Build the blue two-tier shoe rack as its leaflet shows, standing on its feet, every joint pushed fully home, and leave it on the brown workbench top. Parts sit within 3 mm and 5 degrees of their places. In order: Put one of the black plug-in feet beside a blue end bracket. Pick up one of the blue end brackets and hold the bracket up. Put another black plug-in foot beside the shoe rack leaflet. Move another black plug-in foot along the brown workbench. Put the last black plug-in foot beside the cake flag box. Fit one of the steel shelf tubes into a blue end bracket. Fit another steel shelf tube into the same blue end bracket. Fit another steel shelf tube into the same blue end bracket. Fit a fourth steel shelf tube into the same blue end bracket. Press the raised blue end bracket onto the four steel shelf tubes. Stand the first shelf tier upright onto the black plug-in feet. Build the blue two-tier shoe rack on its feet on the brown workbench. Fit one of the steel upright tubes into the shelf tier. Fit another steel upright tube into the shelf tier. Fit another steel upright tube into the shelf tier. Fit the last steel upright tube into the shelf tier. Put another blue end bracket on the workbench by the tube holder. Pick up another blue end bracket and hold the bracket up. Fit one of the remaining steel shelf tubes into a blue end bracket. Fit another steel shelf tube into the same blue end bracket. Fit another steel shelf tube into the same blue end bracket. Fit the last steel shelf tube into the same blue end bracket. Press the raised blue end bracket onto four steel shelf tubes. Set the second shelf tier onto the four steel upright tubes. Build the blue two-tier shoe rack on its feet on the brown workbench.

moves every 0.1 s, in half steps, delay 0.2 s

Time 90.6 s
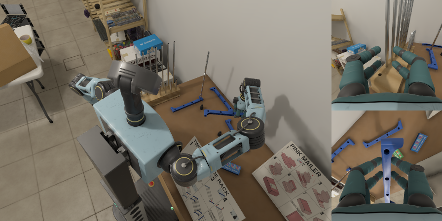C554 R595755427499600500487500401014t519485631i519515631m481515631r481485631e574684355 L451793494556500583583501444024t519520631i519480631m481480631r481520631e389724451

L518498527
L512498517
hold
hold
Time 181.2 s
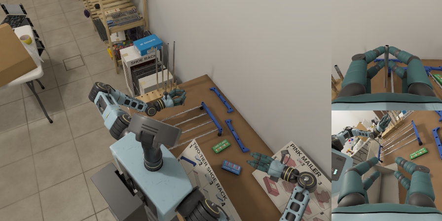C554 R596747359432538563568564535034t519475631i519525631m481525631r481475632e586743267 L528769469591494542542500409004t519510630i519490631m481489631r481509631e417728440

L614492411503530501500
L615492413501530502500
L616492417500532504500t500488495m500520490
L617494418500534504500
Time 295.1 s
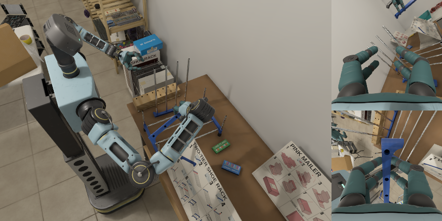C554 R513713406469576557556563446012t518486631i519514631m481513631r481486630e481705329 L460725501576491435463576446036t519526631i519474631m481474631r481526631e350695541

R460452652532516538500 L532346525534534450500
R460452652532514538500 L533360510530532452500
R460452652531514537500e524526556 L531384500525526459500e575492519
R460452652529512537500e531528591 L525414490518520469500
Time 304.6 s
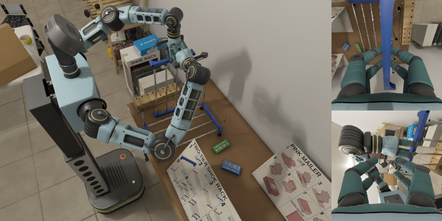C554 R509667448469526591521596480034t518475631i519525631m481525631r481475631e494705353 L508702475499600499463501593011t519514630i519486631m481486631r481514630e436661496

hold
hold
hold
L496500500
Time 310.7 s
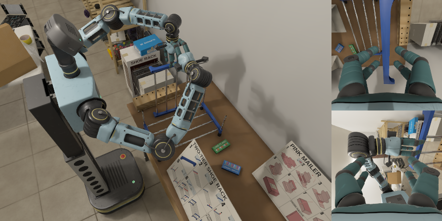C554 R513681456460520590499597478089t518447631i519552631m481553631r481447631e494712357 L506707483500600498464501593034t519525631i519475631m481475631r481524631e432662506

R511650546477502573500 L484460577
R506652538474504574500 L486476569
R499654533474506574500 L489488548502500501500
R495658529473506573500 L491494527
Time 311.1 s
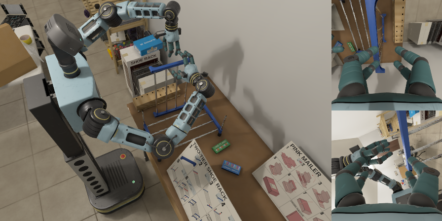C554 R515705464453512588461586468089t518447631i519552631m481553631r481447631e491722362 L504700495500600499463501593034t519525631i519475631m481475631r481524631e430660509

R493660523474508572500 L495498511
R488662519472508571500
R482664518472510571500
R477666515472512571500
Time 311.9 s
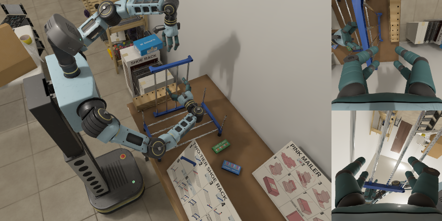C554 R512757471458500591411519459089t518447631i519552631m481553631r481447631e480739369 L504699498499600500463500593034t519525631i519475631m481475631r481524631e429660509

R485556504490508524500
hold
hold
R497502501
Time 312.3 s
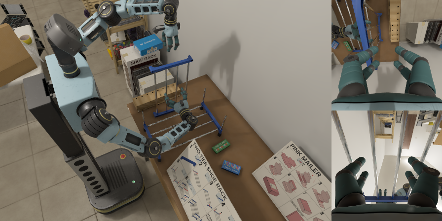C554 R509768471463499593407501463089t518447631i519552631m481553631r481447631e476743371 L504699498499600500463500593034t519525631i519475631m481475631r481524631e429660509

hold
hold
R494498508
R490498520
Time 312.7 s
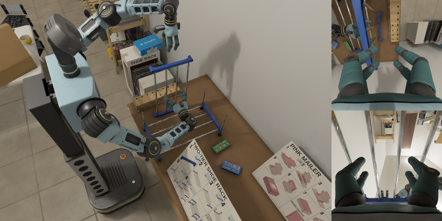C554 R509769472463500593407500463089t518447631i519552631m481553631r481447631e476743371 L504699498499600500463500593034t519525631i519475631m481475631r481524631e429660509

R484498537
R480498550498500499500
R474496561
R472498566
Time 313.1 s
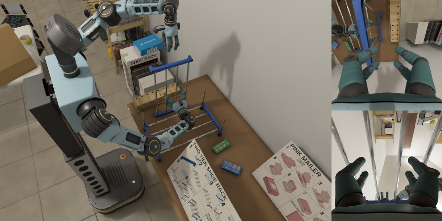C554 R507769478463500593407500463089t518447631i519552631m481553631r481447631e476743375 L504699498499600500463500593034t519525631i519475631m481475631r481524631e429660509

R472498562
R476498553
R483498539
R488498525
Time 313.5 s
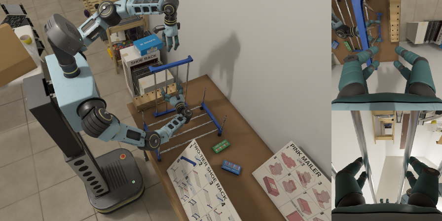C554 R504769487463500593407500463089t518447631i519552631m481553631r481447631e476743382 L504699498499600500464500593034t519525631i519475631m481475631r481524631e429660509

hold
hold
hold
hold
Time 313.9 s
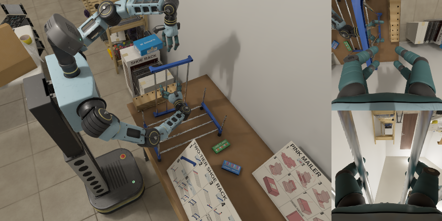C554 R502769490463500593407500463089t518447631i519552631m481553631r481447631e475743384 L504699498499600500463500593034t519525631i519475631m481475631r481524631e429660509

hold
hold
hold
R499498497
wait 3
Rt500505500i500495500m500495500r500505500
hold
Rt500505500i500495500m500495500r500505500
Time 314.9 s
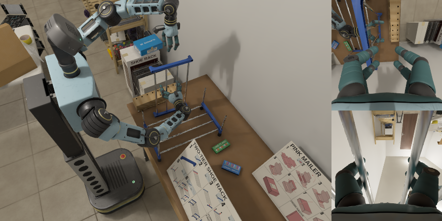C554 R503769490463500593407500463087t518448631i519552631m481552631r481448631e475743384 L504699498499600500463500593034t519525631i519475631m481475631r481524631e429660509

Rt500505500i500495500m500495500r500505500
Rt500505500i500495500m500495500r500505500
Rt500505500i500495500m500495500r500505500
Rt500505500i500495500m500495500r500505500
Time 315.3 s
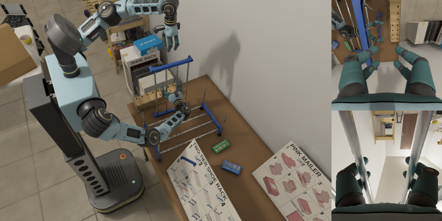C554 R503769490463500593407500463074t518455631i519546631m481546631r481454631e475743384 L504699498499600500464500593034t519525631i519475631m481475631r481524631e429660509

Rt500505500i500495500m500495500r500505500
Rt500505500i500495500m500495500r500505500
Rt500505500i500495500m500495500r500505500
Rt500505500i500495500m500495500r500505500
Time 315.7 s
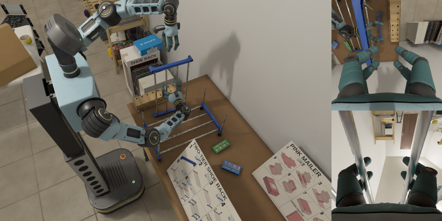C554 R503769490463500593407500463061t518462631i519539631m481540631r481460631e475743384 L504699498499600500464500593034t519525631i519475631m481475631r481524631e429660509

Rt500505500i500495500m500495500r500505500
Rt500505500i500495500m500495500r500505500
Rt500505500i500495500m500495500r500505500
Rt500505500i500495500m500495500r500505500
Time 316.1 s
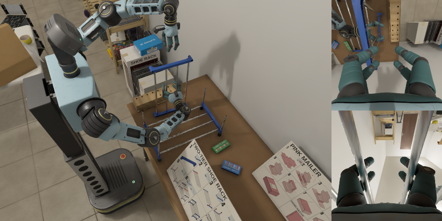C554 R503769490463500593407500463051t518467631i519535631m481535631r481465631e475743384 L504699498499600500463500593034t519525631i519475631m481475631r481524631e429660509

Rt500505500i500495500m500495500r500505500
Rt500505500i500495500m500495500r500505500
Rt500505500i500495500m500495500r500505500
R496498500t500499500i500495500m500495500r500505500
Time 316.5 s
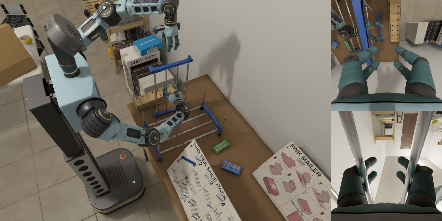C554 R503769490463500593407500463039t518474631i519529631m481529631r481471631e475743384 L504699498499600500463500593034t519525631i519475631m481475631r481524631e429660509

Rt500498500i500501500m500501500r500505500
Rt500502500i500499500m500499500r500501500
Rt500514497i500484496m500484496r500514496
Rt500523492i500468488m500469488r500528489
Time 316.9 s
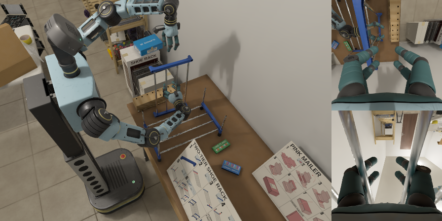C554 R503769490463500593407500463037t518474631i519527631m481528631r481474631e475743384 L504699498499600500464500593034t519525631i519475631m481475631r481524631e429660509

Rt500526489i500462481m500462481r500536482
Rt500521491i500469484m500469485r500530485 L496500500
R498492499t500516494i500474489m500475490r500525489 L489508504495498502500
R496482498i500478492m500478493r500522492 L480518508487494505500
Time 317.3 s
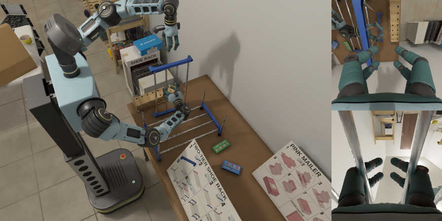C554 R502769490463500593407500463012t519486626i519514625m481513624r481487625e475743384 L504699498499600500464500593034t519525631i519475631m481475631r481524631e429660509

R496466498499498497500t500514496m500478492 L466536514475488510500
R496452500498496495500 L453550519463484515500
R492436503499492488500 L442562523450478520500
R489424504497488483500 L437568524441472524500
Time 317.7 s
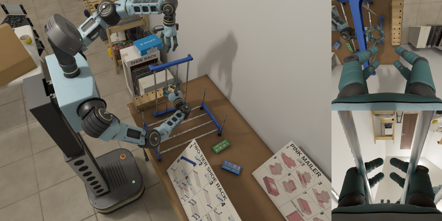C554 R502764490462502592408501462013t519486626i519514625m481514625r481486625e476742382 L499706500494599485457511590034t519525631i519475631m481475631r481524631e427663516

R485420504495482473500 L432570524438468527500
R481422502494478468500 L431570522436466531500e457568568
R480430499492474462500 L431566517438462532500
R480438495491472460500 L432562516438460532500
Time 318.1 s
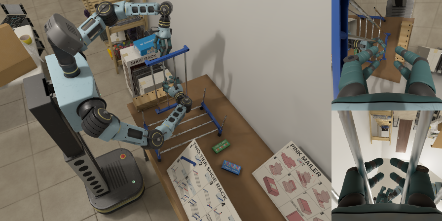C554 R500753491455509589412511455013t519486626i519514625m481514625r481486625e481737379 L489715503487588455442530576034t519525631i519475631m481475631r481524631e420673529

R483450489492470458500 L430560515440458531500
R485460486492470458500 L429558516442458532500
R488468483492470458500 L425556516444456532500
R489474481492470458500 L424556518446454533500
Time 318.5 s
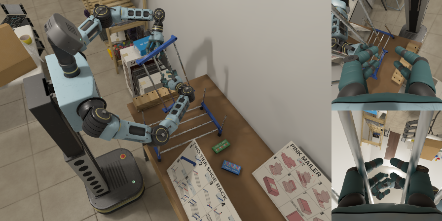C554 R498745489446524580424528441013t519486626i519514625m481514625r481486625e487729380 L479725505487566426421539548034t519525631i519475631m481475631r481524631e409684539

R494482477489470459500 L421558519447452534500
R495488473489470459500 L416560521449452535500
R498492468489470459500 L410568525451452536500
R500498464489470459500 L405574529454452535500
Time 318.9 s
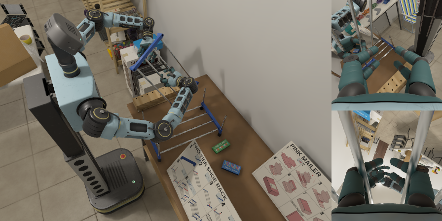C554 R496742486441541569443540428013t519486626i519514625m481514625r481486625e491722381 L467734508500539408406532513034t519525631i519475631m481475631r481524631e393693545

R504502460489470459500 L407576530459454533500
R510506458487470458500 L412572528465460530500
R513508455487470458500 L429558523473470522500
R517512453486472460500 L446544515483478516500
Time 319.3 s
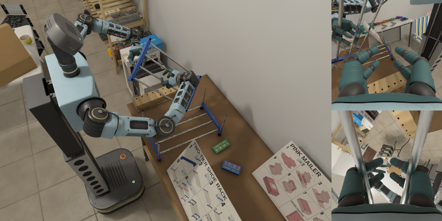C554 R497743480442559556467546418013t519486626i519514625m481514625r481486625e494716381 L452746513520517404403513482034t519525631i519475631m481475631r481524631e376700547

R521514448485472459500 L470526507491488509500
R525518445485472459500 L484514501
R527520442483472458500
R530522439482472460500
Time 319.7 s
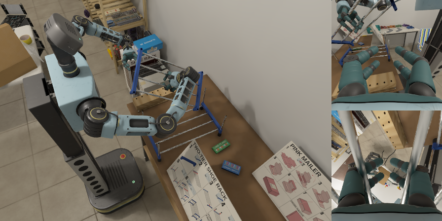C554 R500746473450575542491544411013t519486626i519514625m481514625r481486625e495711380 L446751515528511405404505472034t519525631i519475631m481475631r481524631e371701546

R534522436482474460500 L499498497500500500500
R538524432480474459500
R542526429480476459500
R545528426478476458500
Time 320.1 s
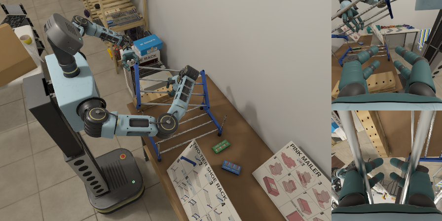C554 R506751462463589527514534407013t519486626i519514625m481514625r481486625e497708377 L446752516528511405404504472034t519525631i519475631m481475631r481524631e371701546

R547530423477478460500
R551532420476480459500
R549532424477482462500
R543530432478486467500
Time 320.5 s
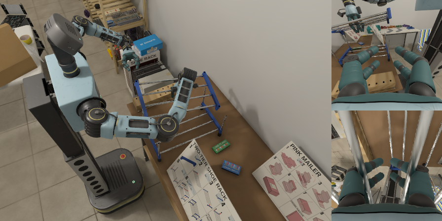C554 R516757449485598510534515407013t519486626i519514625m481514625r481486625e497705371 L446752516528511405404504472034t519525631i519475631m481475631r481524631e371701546

R534524445484490474500
R524518461488492483500
R512510475492496489500
hold
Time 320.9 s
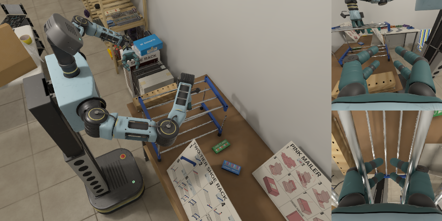C554 R521761441498600502540502408013t519486626i519514625m481514625r481486625e497704367 L446752516528511405404504472034t519525631i519475631m481475631r481524631e371701546

R501500494
hold
hold
hold
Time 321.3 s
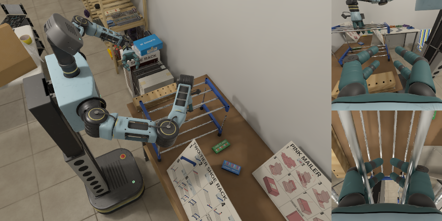C554 R522761439500600499541499409013t519486626i519514625m481514625r481486625e497704367 L446752516528511405404504472034t519525631i519475631m481475631r481524631e371701546

hold
L500498496
R499500497 L501496494
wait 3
R500504496
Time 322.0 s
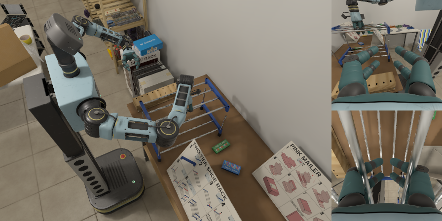C554 R522762439500600499541499409013t519486626i519514625m481514625r481486625e497704367 L446751515528511405404504472034t519525631i519475631m481475631r481524631e371701546

R500512496
R501524494502500501500
R501534494
R503538495t500515495i500477491
R501538494
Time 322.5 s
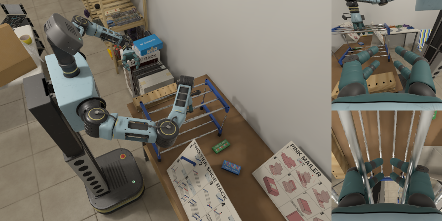C554 R523765439500600500541500409013t519486626i519514625m481514625r481486625e497705367 L446751515528511405404504472034t519525631i519475631m481475631r481524631e371701546

R500528496
R500518496
R499508497
hold
